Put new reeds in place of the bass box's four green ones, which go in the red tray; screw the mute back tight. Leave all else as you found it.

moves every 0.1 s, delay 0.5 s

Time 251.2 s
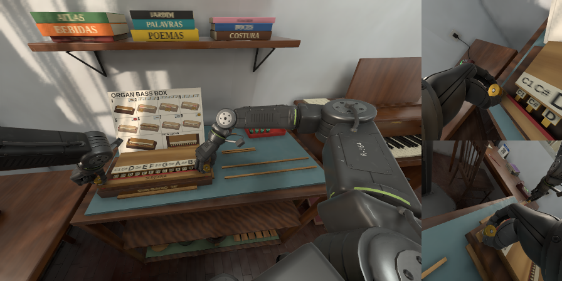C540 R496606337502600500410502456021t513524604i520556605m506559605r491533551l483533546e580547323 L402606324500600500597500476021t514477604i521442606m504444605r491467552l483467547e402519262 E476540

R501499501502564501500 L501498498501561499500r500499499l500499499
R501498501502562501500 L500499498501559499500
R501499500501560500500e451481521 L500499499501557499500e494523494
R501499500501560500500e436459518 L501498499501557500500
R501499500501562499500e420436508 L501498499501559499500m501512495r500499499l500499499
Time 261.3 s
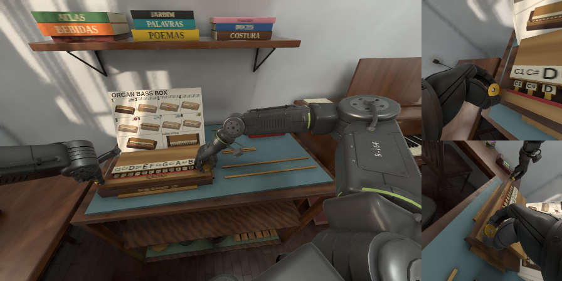C540 R497606337503600500400503496022t513523604i520558605m505558604r492534550l482533545e587542319 L402606324500600499580499440021t513476604i519442605m505444604r492466550l482466545e389526250 E476540

R501499500501559500500i498491498r499501499e444472521 L501498499501556499500m500509497r499499499l500499499e496524499
R500499499501558499500e429449515 L502499499501556499500
R501499499501561498500e414432503 L501499499501559499500
R502499500501566498500e408432491 L502499499501564499500
R503498500501563498500e419449485 L502498498501561499500
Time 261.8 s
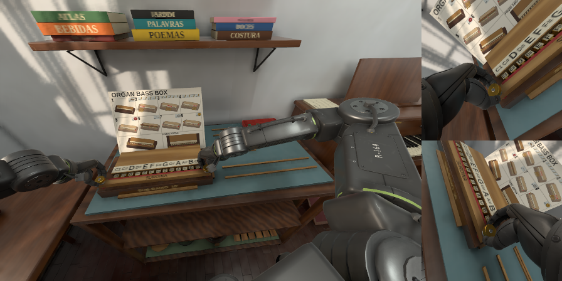C540 R497606337501600498430502571022t513523604i520557605m506558605r492535548l482535543e586545320 L402606323500600498510498401021t512476604i520442605m505443604r492465548l482466543e377539233 E476540

R503498500501552498500e440470486 L503498498501549499500
R503498499500540498500e455482487 L503498498500538500500
R503498499500534499500e464486487 L503498498500533501500e517497532
R502498498500531499500t502515496i499494499m499494498e468488487 L503499498499530501500t503486496i499509498m500507498e521479534
R502498498500521500500t500505499i500498500m500498500 L502498498500520501500t502495499i500502499m500502499e517477525
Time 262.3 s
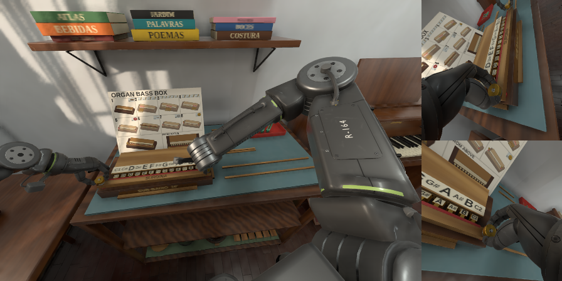C540 R496606336499600499525501597022t513523604i520558605m506558604r491536547l482535542e555524324 L402606324499600499423499437021t511476604i520442605m505443604r491464547l482465543e377550238 E476540

R502499499500506500500t499500500i500501500m500501500 L501498498500505501500t501499500i500498500m500499500
R502499499500478500500t500499500m501501500e505493497 L501499498500478502500t501500500i500497500m500497500
R502499499500453500500t500499500i500502500m500502500 L501500497499454502500t500500499i500497500m500497500e480496463
R502499498499436500500t500499500i500503500m500503500 L500499498499437501500t501501499i500497500m500497500
R501500497499431500500t499498500e558507509 L501498498501432500500t501502499i500496500m500496500
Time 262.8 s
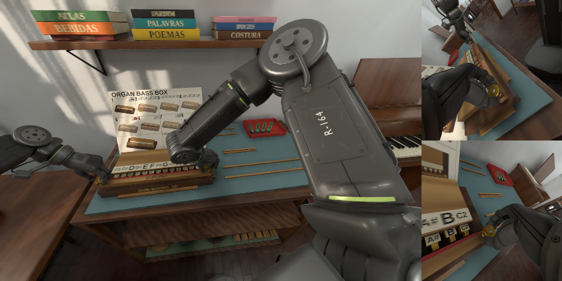C540 R497606337500600500576500565022t514522604i520557605m505557604r491536547l482535542e535513318 L403606323501600500400501491021t510477604i519443605m504444605r491464547l482465543e385550252 E476540

R501500498499433500500i500501500e576528517 L501497500502435500500t501502500i500498500m500497500
R501500499500438501500t499498500i500501500m500501500r500500501l500500501e587546518 L502498501502440500500e501464479
R501500500500443501500r500498502e584553510 L502499500502445500500t501502501r500500501l500500501e510457493
R501500500501449501500r500499502e574552501 L502498499502451499500t501502501m501501500r500502505l501503503e513461502
R501499500501453502500m500501500r500498502l500500501e562548495 L502498497501455499500r500501504l500501503e510477504
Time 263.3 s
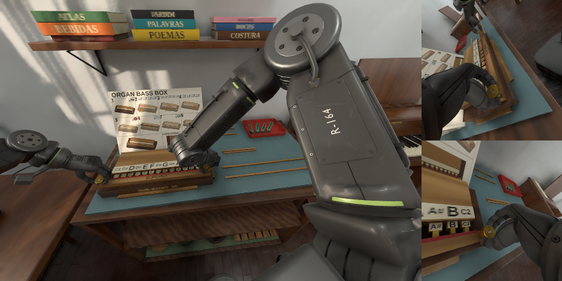C540 R497606337500600500560500580027t514519604i520559605m505559605r491536547l482535542e539509316 L402606323499600499405499469027t510480604i519440605m504441605r491464547l482465543e381545245 E476540

R502499500500453501500i500501500r500500505l501498503e551542490 L502498498501456499500t501501500m501500500l500501505e500501503
R502500500499449501500l501497504 L502499500501452500500r500500502l500501504e494522505
R501500500499446501500r500500503l501499504 L500498501502447501500e494532512
R500499501500446502500r500500502l500500503e513512495 L499498500502446501500r500500502l501500501
R499498502500447502500e510525501 L500498500502448501500r500500502l501500501
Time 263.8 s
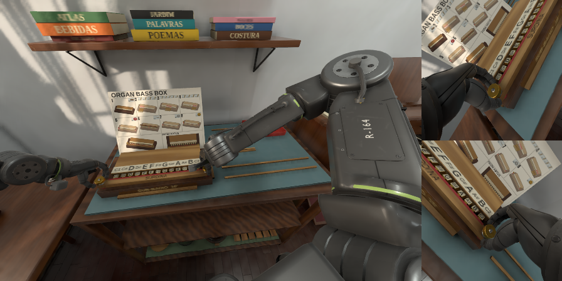C540 R496606336501600499467502595032t513517604i520561605m505561605r491534548l481535543e572526321 L402606324499600499469498405033t511483604i520438605m504437605r491465547l482465543e381530236 E476540

R500498502500447502500r500500501e502535507 L501499500501449501500e519495538
R501499501499442502500r500500501l500500501 L502500500500444501500r500500502l500500501e533478547
R500499499498435502500 L502499499500438501500e550463554
R499499498498430502500 L501498499499433501500e564458556
R499498498498432502500t500503500i500498500m500498500e454508523 L500497499500435502500t500498500i500502500m500502500e567466551
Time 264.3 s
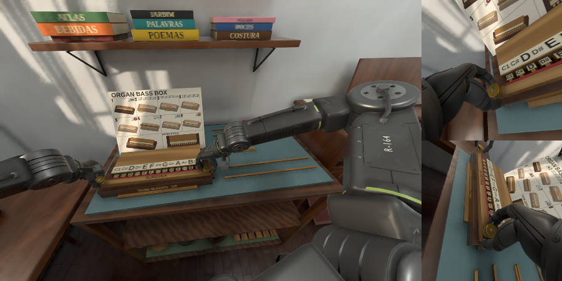C540 R497606336503600499407503537033t513517604i520562605m505563605r491534554l482533548e587536317 L402606323501600499549498413034t512484604i520438605m506437605r491466553l482467549e380536240 E476540

R499498498498453502500t500508500i500492500m500492500 L500496500500455502500t500492500i500507500m500507500e549481534
Rt500504500i500496500m500496500 Lt500496500i500504500m500504500e526492517
Rt500506499r500500499 Lt501494499l500500499
Rt501512497i499497499m500496498r500500498l501500498 L499498498t501488497i499505499m499504498r500500498l500500498
R500499499t502520493i499493498m500492497r500500497 Lt502480494i499509498m499508497l501500498
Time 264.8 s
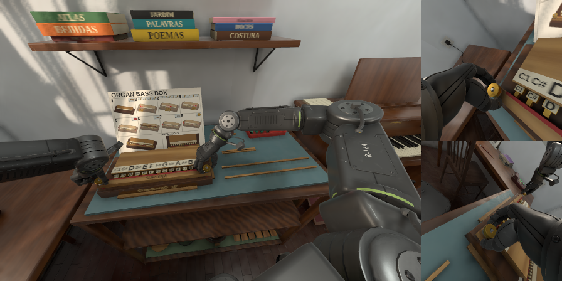C540 R497606337502600501409502458033t513517604i520562605m505562605r491534555l482533550e581547323 L402607323502600500596498474034t512484604i520438605m506437605r491466555l482467550e396526259 E476540

R499499499500505499500i499493498 L499499498500505500500r500500498l501499498
R499499498501523499500t501520493i499490497m499489496r500500498l501500498 L499499498501525500500t502480494i499511497m500510497r500500498l501499498
R499499498501543499500r500500498e530494487 L499499498500547500500i499512497r500500498e477493475
R500499498501558500500r500500498l500500498 L500499498500563500500t501480493i499511497r500500498l500500498e454508459
R500499499501562500500i499491498r500500498l500500498 L501500498500569500500r500500498l500500498e437530447
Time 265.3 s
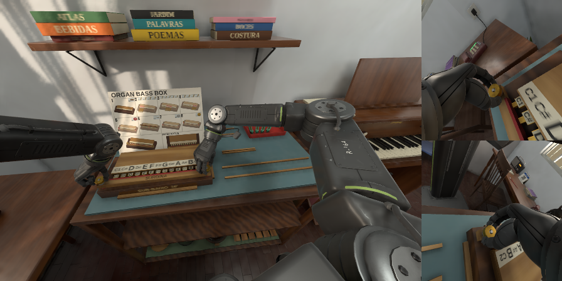C540 R496606337500600499443499418023t513522604i520557605m505558605r491534554l482533549e573548326 L402606323500600500597500523024t513479604i520441605m505442605r491466555l482467549e408521267 E476540

R500499500501561500500 L500500499501568499500e435546441
R500499500500558501500r500501498l500501498 L500499499501565499500t500481494r500500498l500500498e446551443
R500499499500557501500e511497492 L500499499501563500500e460546448
R501499499500557501500 L500499499501564500500
R501499500501557501500 L500499499501563500500r500499498l500499499
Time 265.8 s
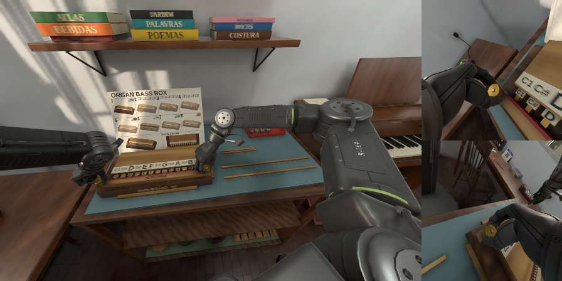C540 R496606337501600500414501449020t513524604i520556604m505558605r492533551l483533546e581546323 L402606323500600499597500477022t514477604i520443605m505443605r492466551l482466546e400519260 E476540

R501498501502555501500r500501499l500501499 L500499499502560499500
R501499501502552501500 L500499499502556499500e493522490
R501499501501552500500e464495519 L500499499502556499500
R501499500500554500500e452481519 L501499499501559499500
R501499500500557499500i498490497m500490497r500501499e436461516 L501499499501563499500
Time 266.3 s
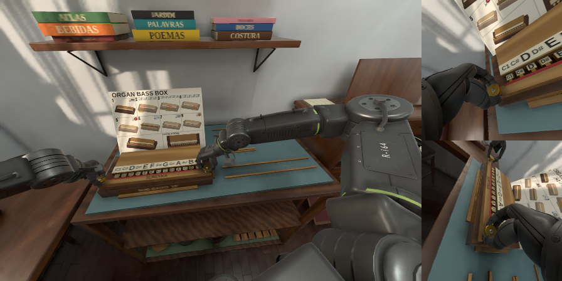C540 R497606337502600499404502529020t513524604i520556605m505558605r492534549l482534544e589542318 L403606324500600498542498409022t513477604i520442605m505443605r492466549l482466544e379538237 E476540

R501499500501560499500e421441506 L502499499501567499500
R502498500501563498500e414435495 L502498499501555498500
R503498500501564498500e415443485 L502498499501532498500
R503498499501551499500e436462484
R503498498501530500500 L503498498
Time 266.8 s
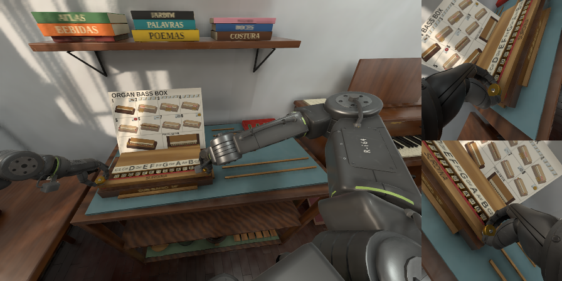C540 R496606337500600499464501593020t514524604i520556605m505558605r492535548l482535543e578541324 L402606324499600499446498416022t513476604i520442605m505442605r492465547l482465543e376547234 E476540

hold
hold
R503498498500500500500 Lt500480493r500499499
hold
R503499498500506500500e494497498 L502498498500507501500
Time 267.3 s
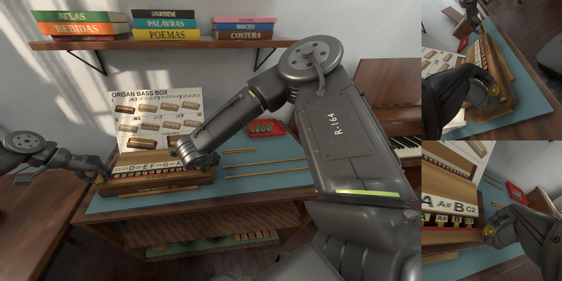C540 R496606337500600499547501589020t514523604i520556605m505557605r492536547l482535543e545517322 L402606323501600500405501468022t513477604i520442605m505442605r492465547l482465543e381552245 E476540

R503499498499517500500e482493493 L502498498500517501500
R503499498499525500500e474490490 L503499498500526500500e515497528
R503498498500528500500 L503499498499529500500e521480533
R503498498500520501500e486499496 L503498499500521501500e519476527
L502498499
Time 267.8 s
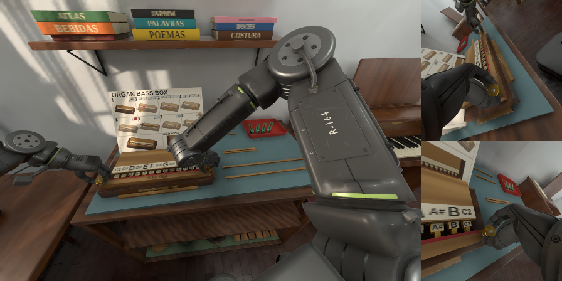C540 R496606337501600500561499579021t513523604i520555605m505557605r492536547l482535543e541516320 L403606323501600500405501469021t512477604i520443605m505443605r492464547l482465543e381552245 E476540

hold
hold
hold
R503499497499500500500 Lt499489497i499505499m500504499
Rt504522493i498493498 L502498498500497500500t500501500i500501500m500501500
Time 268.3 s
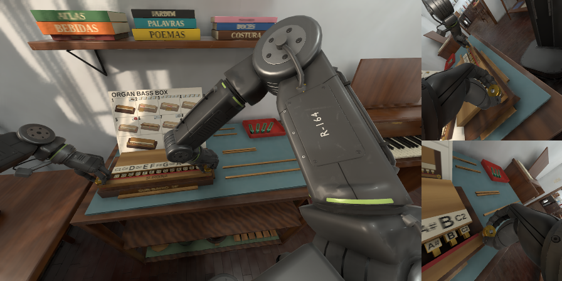C540 R497606337501600500581499558021t512523604i520555605m505558605r492536547l482535543e533513317 L403606323501600500400501499021t512478604i520444605m505443605r492464547l482465543e386547254 E476540

L502498498500482500500i500499500m500499500
L502499498500466500500t500501500i500499500m500498500
L501499498500455500500t500501500i500498500m500498500
L501498498500454500500t500496500i500501500m501501500r500502509l501502507e483498465
L502498499501467500500t500488497i499506498m501506498r500502507l501502506
Lt501480494i498511497m500511496r500500503l500500502
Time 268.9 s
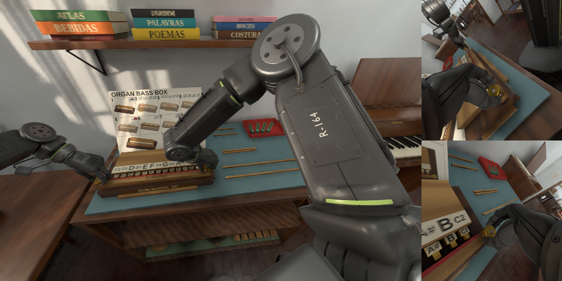C540 R496606337501600500584499554021t511523604i520555605m505557605r492536547l482535543e532512317 L402606323500600500400500502023t513479604i520443605m504443605r492464547l482465543e387546254 E476540

Lt502478493i498512497m499512496r500500498l500500498
L502498499t503486496i499507499m500507498
Lt503485495i499508498m500507498r500500498l501499498
L501498499500503500500t504482495i499509498m500508498r500500498l501499498
L501498499500515500500t504480493i499510497m500509496r500500498
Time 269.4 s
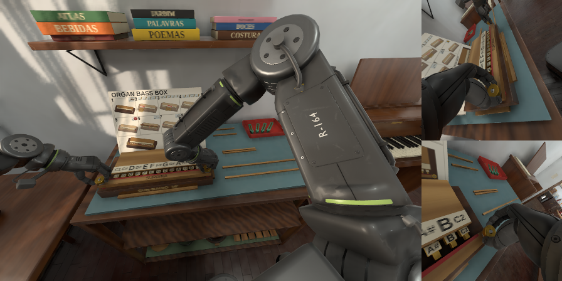C540 R496606337501600500584499554021t512523604i520555605m505557605r492536547l482535543e532512317 L402606323500600499412499452025t513478604i520441605m505440605r492466551l482467547e380544241 E476540

Rt504522492i498491497 L502498499500527500500t504479493i498511497m500510496r500500498l500500498
L502498499500524500500t503480493
Lt500487496i499509498m500506498r499499499
Lt498485495m500506498l500499499
Lt497483494i499511497m500507498r500499499
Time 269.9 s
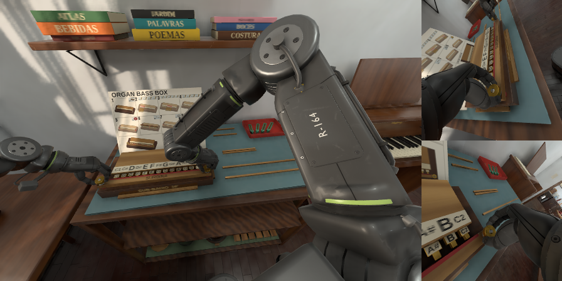C540 R496606337501600500584499554021t512523604i520555605m505557605r492536547l482535543e532512317 L402606323500600500416500446022t512477604i520443605m505442605r492466550l483466545e379544240 E476540

Lt497481493m500508497r500499499
L502498497500503500500t497480493i498512497m500509497r500499499
Rt505522492 L502498498500516500500
L503499498500532501500e517503530
L503498498500532501500e520495535
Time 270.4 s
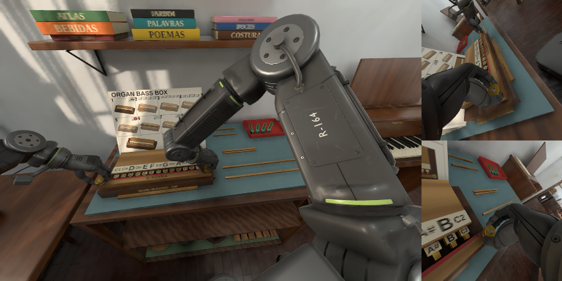C540 R496606337501600500584499554021t512523604i520555605m505557605r492536547l482535543e532512317 L402606323500600500405500469022t516477604i520442605m505443605r491465548l482465543e381547246 E476540

L502498498500521501500
L502498498
Lt495480493i499510497
hold
hold
L502498499500500500500
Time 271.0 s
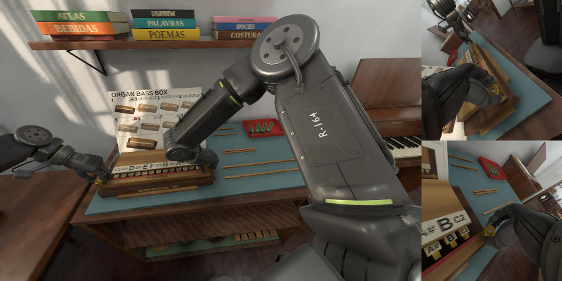C540 R496606337501600500584499554021t513523604i520555605m505557605r492536547l482535543e532512317 L402606323500600500400500492021t515476604i520442605m504443605r492464547l482465543e385547253 E476540

Rt503515495i498494498m500493497 Lt494481493i499509497
Rt501505499i499498499m500498499
R503499498500496500500t500499500i500501500m500501500
R502499498500480501500t500499500i500501500m500501500e504493496
R502499498499464501500t500499500i500502500m500502500 Lt493480493
R501500499499453501500t499499500i500502500m500503500
R501500498499454500500t499502500i499498501m500497500r500498509l501498507
R501501498499468500500t499502499m500495500 L502498500
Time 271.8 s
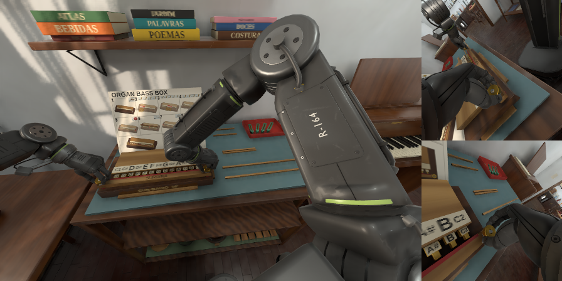C540 R496606337501600500584499554022t513522604i520556605m506558605r492536547l482535543e532512317 L402606323500600500400500504020t516476604i520444605m504443605r492464547l482465543e387546255 E476540

Rt499502500i500495500
Ri500499499r500500502
R500500499t500509498i499494498m499497498r500500499 Lt493480492i499507498m501509496
Rt501518495i499490497m499493497r500500497l500500498
R500500499500504501500t502523492i498486496m499490496
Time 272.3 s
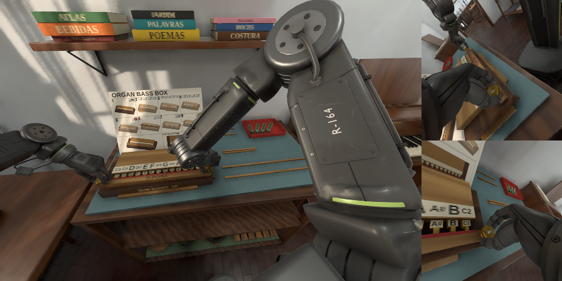C540 R497606337501600500550499587027t513518605i520558605m506560605r492535549l482534544e538508316 L402606323500600500400500503020t515476604i520445605m504443605r492464547l482465543e387547256 E476540

R500500499500517501500t502521493r500500498
R500500499500527500500t503521493r500500498l501500498
R500500499500523500500r500500498
R501500499t506521493r500500498l501500498 Lt492481493
hold
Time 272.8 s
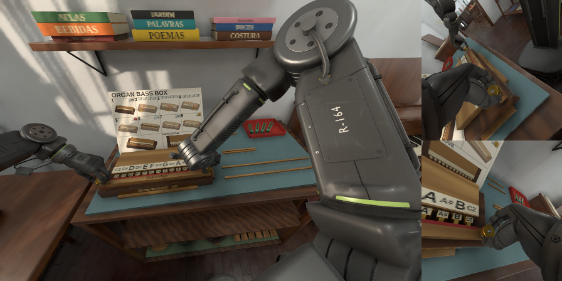C540 R497606337501600500538500593021t512522604i520557605m505555605r492534554l482533549e540508316 L402606323500600500400500503020t514476604i520445605m505443605r492464547l482465543e386547256 E476540

Rt509520493m500490496r500500498l500500498
hold
R501499499500505500500
R502499499500522500500t510520493i498487496r500501498l500501499e486501498
R501499499500535500500e477502496
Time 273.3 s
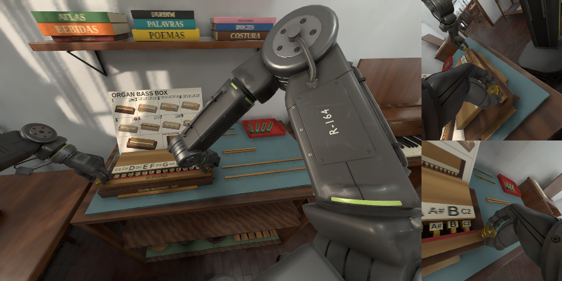C540 R496606337501600500561500580020t508523604i520556605m505555605r492534551l483533546e536510317 L402606323500600500400500503020t514476604i520444605m505442605r492464547l482465543e386547255 E476540

R501499499500530500500
R501499499500516500500t511521493r499501499l500501499
hold
hold
Rt512520493l500501500 Lt494481493m500509497
Rt506510498i498494499m500495499 Lt496491497i500503499m500504498
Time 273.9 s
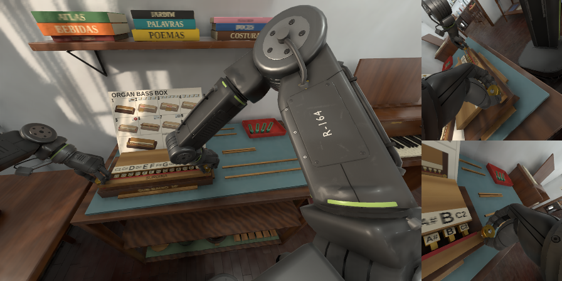C540 R497606337501600500580500561020t509523604i521555605m505555605r492534548l482534544e532510316 L402606323500600500400500503020t514476604i520444605m505442605r492464547l482465543e386547255 E476540

Rt500499500i500501500m500500501l500499500 Lt500501500i500499500m501500500
R501499500m500501500l500499500 Lm500499500
Rt500498500i500501500m500501500 Lt499501500i500498500m500498500
Rt501498500i500502500m500502499 Lt499501500i500498500m500498500
R501499499t501497500i500503500m500503500 L501498499500499500500t499502500i500497500m500497500e502496502
R501493499500497500500t503494500i499506500m500506500r500498502l501499502 L501490499500495500500t499506500i500496500m500496500r500502502l500502502
R501485499500492500500t503498500i499503499m500503500r500499505l501499504 L501481499500489500500t499504500i500498500m500499500r500503503
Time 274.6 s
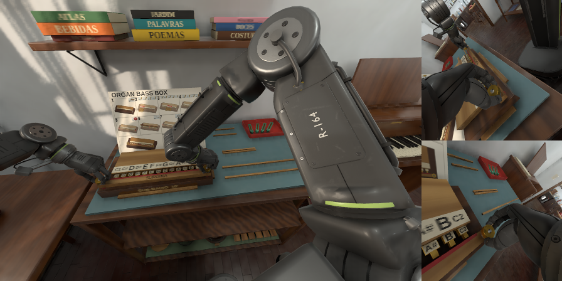C540 R497606337501600500584499554021t508522604i521556606m505556605r491535547l482535543e530510316 L402606323500600500400500503022t514477604i520444605m505442605r492464547l482465543e386546255 E476540

R503477497500485500500t503494501i499506500m500507500 L500476496500480500500t499508500i500493500m500494500r500501505l500501504
R505473494500480501500t502490501i500511500m500511500r500500503e518476484 L500475493500472500500t499511500i500488500m500490500r500500503
R507472490500474501500i500510500r500500502l500500501e523473480 L499478490500462500500r500500502l500500502e481491459
R510473487500471500500t501494500l500500501 L497480488500455500500r500500502l500500501e480495451
R510477486500472500500r500500502l500500501 L496481487501451500500l500500501e483493449
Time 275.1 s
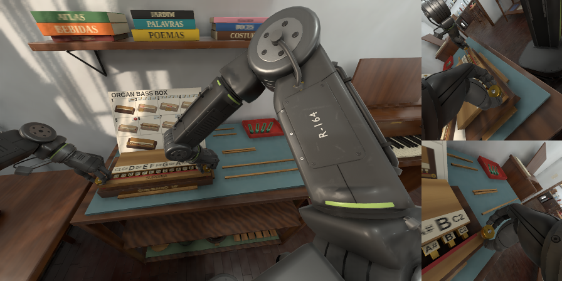C540 R496605337501600500584500555030t509518604i521561606m505560605r491535548l482534543e530510315 L402605323500600500400500502030t514481604i520440605m505438605r492465547l482466543e386545255 E476540

R510481488500475500500l500500501 L497482487501451499500r500500502l500500501e489487453
R508486490500481500500r500500502l500500501 L499484488501456499500r500500502l500500501e494486462
R506490493500486500500l500500501 L499486490500463499500l501500501e497490471
R503494496l500500501 L499490493500472499500l501500501e498496482
L500493495500481499500r500500501l500500501e498501488
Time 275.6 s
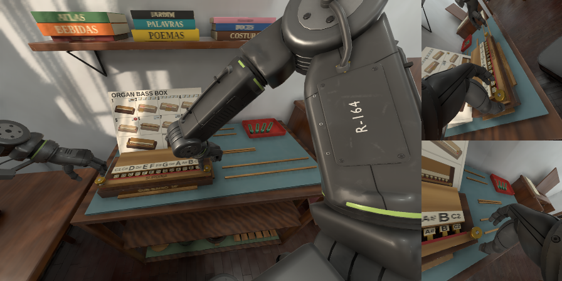C540 R498594334500600500562500579053t512507605i520572605m505572605r491534553l482533547e539500309 L401596321499600500410499456053t512494604i520427605m505428605r492466552l482467547e379540240 E476540

Rl501500501 L500496497500489500500l500500501e498503494
Ll500500501
hold
hold
hold
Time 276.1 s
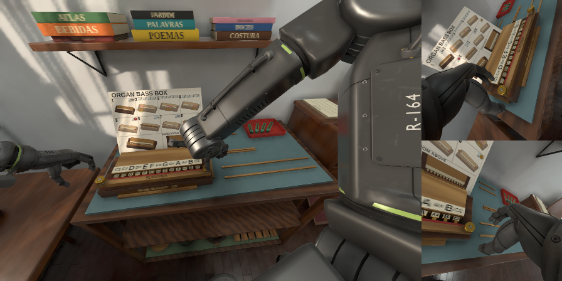C540 R501588330500600500537500593054t512506605i520573605m505573605r491534555l482533549e550496304 L399589316500600500454500411055t512494604i520427605m505427605r492466555l482467549e376535224 E476540

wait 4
R502500500 L502499500
L503499500
hold
hold
L501499499
hold
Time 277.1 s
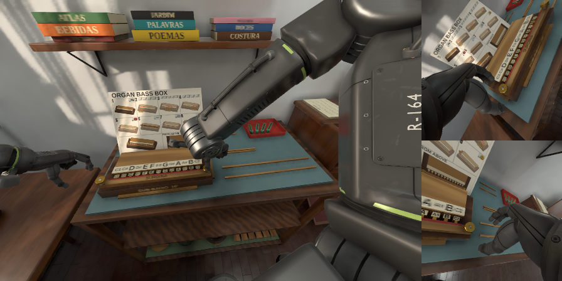C540 R501588330500600500537500593054t512506605i520573605m505573605r491534555l482533550e550496304 L399588316500600500463500407055t512495604i520427605m505427605r492466556l482467550e375536222 E476540

hold
hold
hold
hold
hold
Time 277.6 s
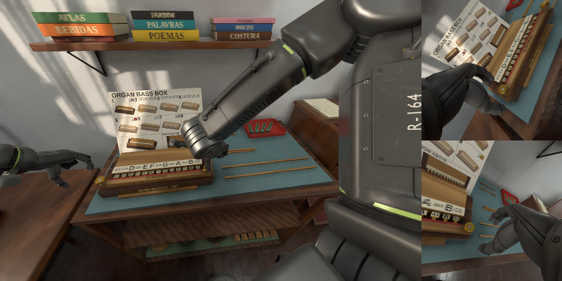C540 R501588330500600500537500593054t512506605i520573605m505573605r491534555l482533550e551496304 L400588316500600500462500407055t512495604i520427605m505427605r492466556l482467550e376536222 E476540

hold
hold
hold
hold
hold
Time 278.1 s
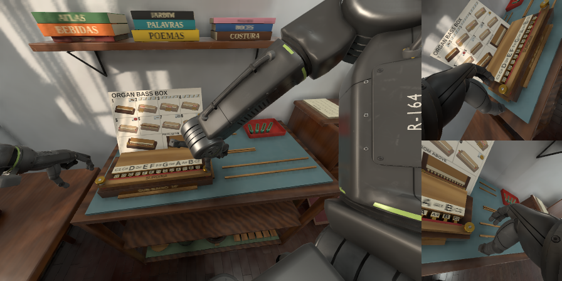C540 R501588330500600500537500593054t512506605i520573605m505573605r491534555l482533550e551496304 L400588316500600500462500407055t512495604i520427605m505427605r492466556l482467550e376536222 E476540

done
